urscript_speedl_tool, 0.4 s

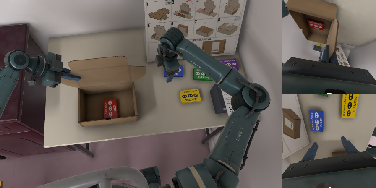R 90 815 443, -1 100 0, 29 0 -96, 78. L -251 758 388, 70 71 8, -11 0 99, 3. Base. Camera 1709, -1 92 38, 100 1 0

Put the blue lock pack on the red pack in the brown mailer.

speedl(in_tool([0.119, -0.096, 0.068, -0.01, -0.01, 0.61]), a=5) # right
rq_move(75) # right
speedl(in_tool([0.000, 0.000, 0.000, 0.00, 0.00, 0.00]), a=5) # left
rq_move(255) # left
set_base([0.000, 0.000, 0.000])
